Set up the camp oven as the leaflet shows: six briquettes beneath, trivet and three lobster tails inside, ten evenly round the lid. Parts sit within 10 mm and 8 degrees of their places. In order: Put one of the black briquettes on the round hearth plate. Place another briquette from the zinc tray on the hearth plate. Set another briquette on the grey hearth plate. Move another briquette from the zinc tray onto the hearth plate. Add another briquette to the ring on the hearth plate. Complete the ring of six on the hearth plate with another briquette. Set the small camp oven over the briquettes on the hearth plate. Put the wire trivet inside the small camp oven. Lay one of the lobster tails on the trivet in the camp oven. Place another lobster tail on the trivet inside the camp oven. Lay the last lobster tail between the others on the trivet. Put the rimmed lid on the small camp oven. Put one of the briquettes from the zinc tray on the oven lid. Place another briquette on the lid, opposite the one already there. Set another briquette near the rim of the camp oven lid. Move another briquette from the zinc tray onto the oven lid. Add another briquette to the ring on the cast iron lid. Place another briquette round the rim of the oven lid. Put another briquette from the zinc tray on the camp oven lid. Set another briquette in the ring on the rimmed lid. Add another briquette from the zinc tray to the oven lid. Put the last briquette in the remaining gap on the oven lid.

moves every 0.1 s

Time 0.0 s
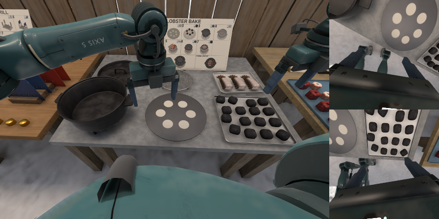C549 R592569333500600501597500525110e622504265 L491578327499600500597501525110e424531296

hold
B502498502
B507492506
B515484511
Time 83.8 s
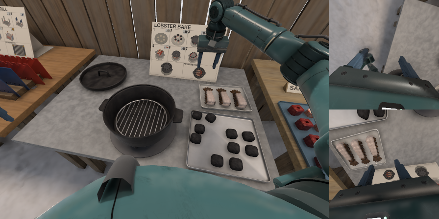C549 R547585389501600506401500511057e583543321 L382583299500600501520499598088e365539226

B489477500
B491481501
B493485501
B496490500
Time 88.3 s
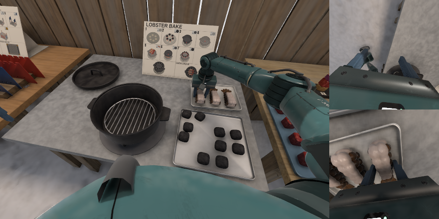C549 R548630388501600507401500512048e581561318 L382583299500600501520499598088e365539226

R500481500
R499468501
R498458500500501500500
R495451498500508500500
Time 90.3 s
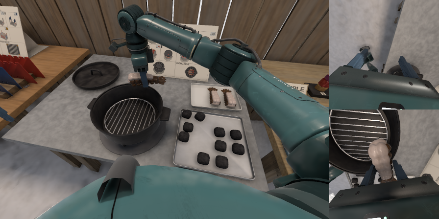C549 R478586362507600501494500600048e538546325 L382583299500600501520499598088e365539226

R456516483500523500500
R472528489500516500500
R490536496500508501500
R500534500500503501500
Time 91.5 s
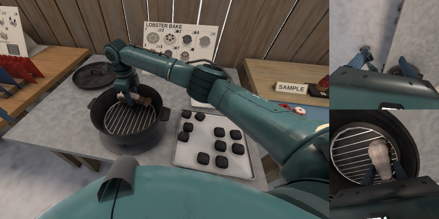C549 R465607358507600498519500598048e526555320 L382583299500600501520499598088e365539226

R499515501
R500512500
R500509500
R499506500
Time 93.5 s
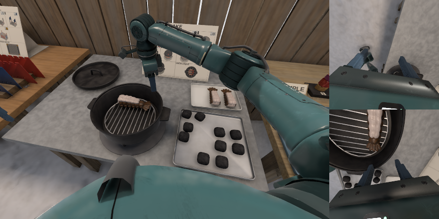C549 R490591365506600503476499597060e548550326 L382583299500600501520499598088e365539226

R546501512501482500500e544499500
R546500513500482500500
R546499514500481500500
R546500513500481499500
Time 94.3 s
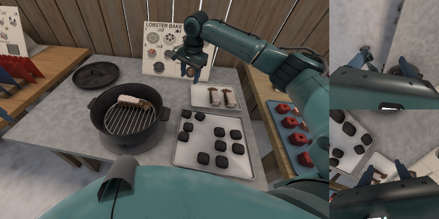C549 R529591376504600508429497570060e580549321 L382583299500600501520499598088e365539226

R546503513501481499500
R547505513501481499500
R545509512501482499500e524498488
R544512512501482499500e521498489
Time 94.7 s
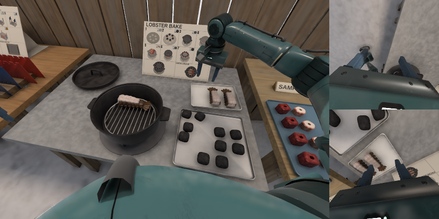C549 R549594381503599510413497549060e592549316 L382583299500600501520499598088e365539226

R542517512501481498500e518500489
R540523511501481498500
R532530509501482498500
R523533507501483499500
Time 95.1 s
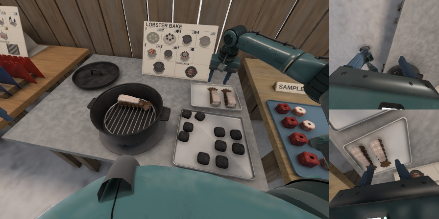C549 R564605385502599512403499523060e598550312 L382583299500600501520499598088e365539226

R514531504501486499500
R506523502501490499500
R501513500501495499500
hold
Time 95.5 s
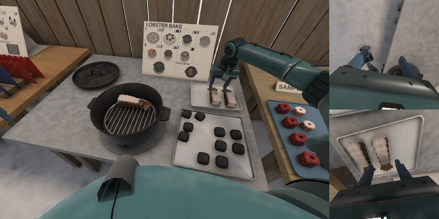C549 R567613386501599514401500511060e599553311 L382583299500600501520499598088e365539226

hold
hold
R500510500
R501521500
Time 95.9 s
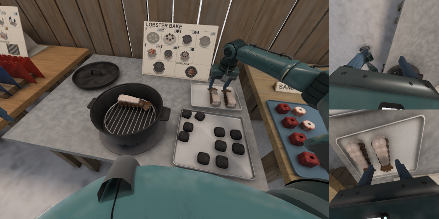C549 R567616386502599514401500512060e599554311 L382583299500600501520499598088e365539226

R501530500
R500532500
R500528500
R500520500
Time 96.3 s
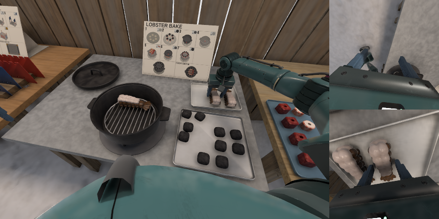C549 R567628386502599514401500512060e596559311 L382583299500600501520499598088e365539226

R499510500
hold
hold
R501500500500501500496
hold
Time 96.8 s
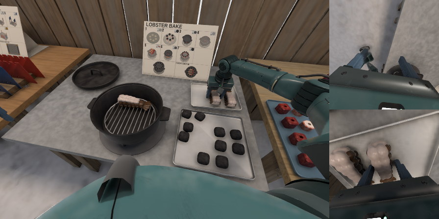C549 R567629386502599514401500512058e596560311 L382583299500600501520499598088e365539226

R500500500500500500496
R500500500500500500496
R500500500500500500496
R500500500500500500496
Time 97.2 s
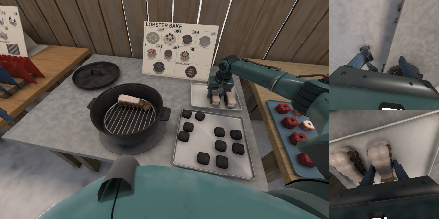C549 R567629386502599514401500512050e596560311 L382583299500600501520499598088e365539226

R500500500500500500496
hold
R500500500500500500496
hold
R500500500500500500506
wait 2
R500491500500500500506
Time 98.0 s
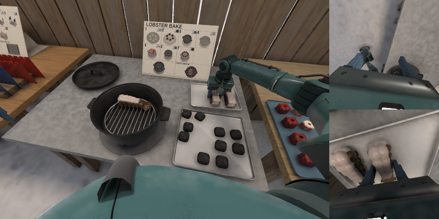C549 R567629386502599514401500512048e596560311 L382583299500600501520499598088e365539226

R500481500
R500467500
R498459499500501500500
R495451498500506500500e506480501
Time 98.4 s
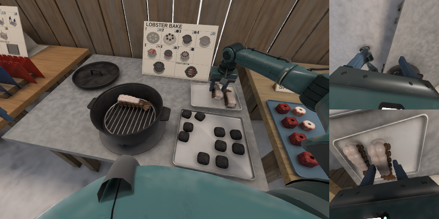C549 R567615386502599514401500514049e598556310 L382583299500600501520499598088e365539226

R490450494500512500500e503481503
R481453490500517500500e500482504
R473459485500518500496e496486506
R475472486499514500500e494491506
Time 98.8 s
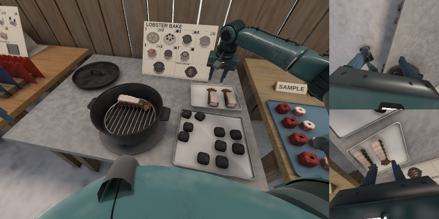C549 R558596381505599514407500536040e599548312 L382583299500600501520500598088e365539226

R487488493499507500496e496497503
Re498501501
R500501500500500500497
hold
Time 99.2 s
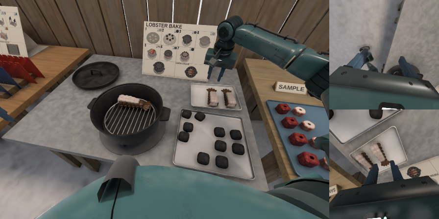C549 R556594380505599513408500540034e598548313 L382583299500600501520499598088e365539226

hold
R503506502500498500505
R506514504500495500514
R510522506500492500500
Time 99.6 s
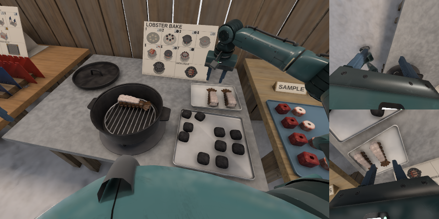C549 R558598381505599513406500535048e598549312 L382583299500600501520499598088e365539226

R512527507500490500511
R513529507500489500500
R512528507500490500500
R509522505500492500500
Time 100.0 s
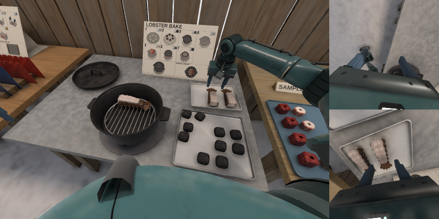C549 R563610384503599514402500521057e599553311 L382583299500600501520499598088e365539226

R506515503500494500500
R503508502
hold
hold
hold
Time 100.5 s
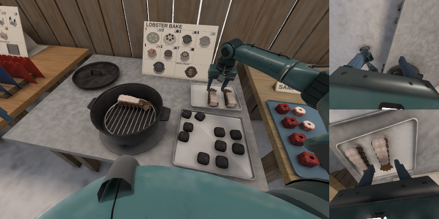C549 R564613384502599514401500517057e598554311 L382583299500600501520499598088e365539226

hold
R501510500
R501521500
R501529499
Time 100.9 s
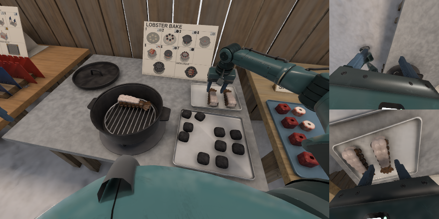C549 R564619385502599514401500517057e598556311 L382583299500600501520499598088e365539226

R500531500
R500527500
R500520500
R500511500
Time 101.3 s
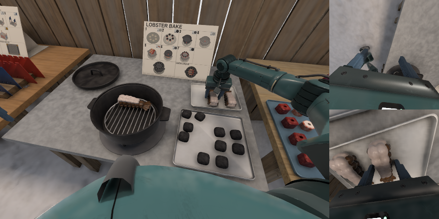C549 R564629384502599514401500517057e596560311 L382583299500600501520499598088e365539226

R500504500
hold
R501500500500500500496
hold
hold
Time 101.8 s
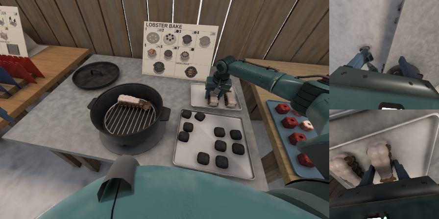C549 R565630385502599514401500517053e596561311 L382583299500600501520499598088e365539226

R500499499500500500496
hold
R500500500500500500496
hold
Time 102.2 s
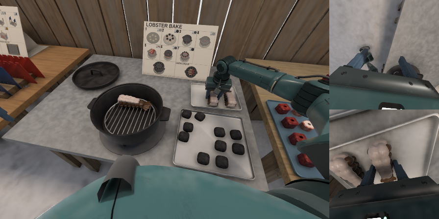C549 R565629384502599514401500517049e596561311 L382583299500600501520499598088e365539226

R499500500500500500496
hold
R500500500500500500506
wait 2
R500490500500500500506
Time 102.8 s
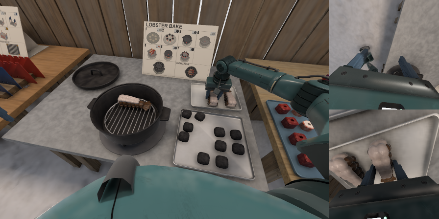C549 R565630384502599514401500517048e596561311 L382583299500600501520499598088e365539226

R500479500
R499465501
R498456500500502500500e506481502
R493448497500508500500e505477503
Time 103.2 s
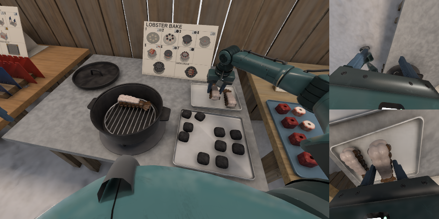C549 R564619384502599514402500517048e598555311 L382583299500600501520499598088e365539226

R487447492500514500500
R478452487500518500500
R470458483499519500500
R462465479499519500500
